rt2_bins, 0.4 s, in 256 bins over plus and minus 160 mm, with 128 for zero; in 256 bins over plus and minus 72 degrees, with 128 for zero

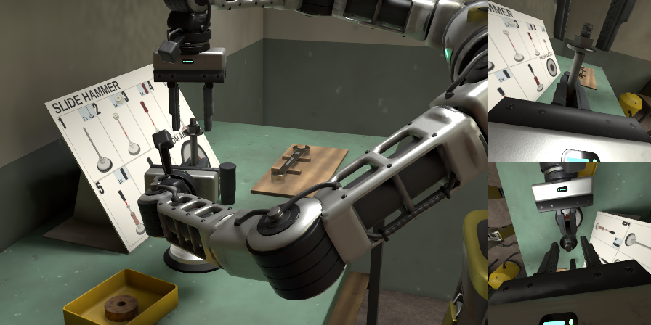R 501 -6 247, 0 0 -100, 98 18 0, 41. L 501 -22 167, 8 -100 -3, -100 -8 0, 12. Base. Camera 176 963 546, 22 -91 -34, -97 -24 -1

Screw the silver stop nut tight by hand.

0 128 128 128 128 128 210 160 128 128 128 128 128 128 254 128 128 128
